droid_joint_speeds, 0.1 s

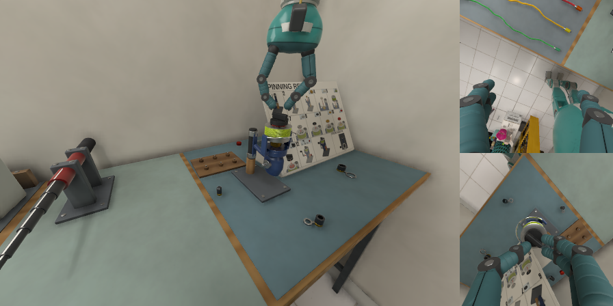R joints 78 107 -66 126 106 -81 8, 329 -379 232, 5 3 -100, 86 50 6, 15, tips 0 -17 146, 12 16 146, -12 15 146. L joints 58 98 -17 125 -62 108 -33, 290 343 337, 1 0 -100, 10 -100 0, 126, tips 0 75 145, 12 -74 147, -12 -74 147. Torso joints 487. Base. Head -46 26. Camera 172 -66 274, 63 -65 -43, -72 -70 0

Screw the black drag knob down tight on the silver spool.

[-0.08, -0.03, 0.08, -0.11, 0.11, -0.04, -1.95, 0.88, 0.000, 0.000, 0.000, 0.000, 0.000, 0.000, 0.000, 0.000, 0.000, 0.00, 0.00, 0.00, 0.00, 0.00, 0.00, 0.00, 0.00, 0.000, 0.000, 0.000, 0.000, 0.000, 0.000, 0.000, 0.000, 0.000, 0.000, 0.000, 0.000, 0.00, 0.00, 0.00]
